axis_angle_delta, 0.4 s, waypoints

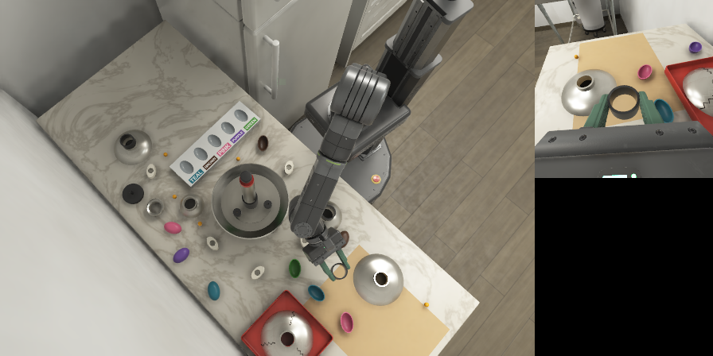R 460 397 103, 0 84 -54, 100 1 1, 45. Camera 672 336 1266, -17 -24 -96, -81 59 0

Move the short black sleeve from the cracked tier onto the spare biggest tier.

position: -9.4 2.3 -3.1; rotation: -0.02 0.07 1.00 6.6; gripper: 3.7
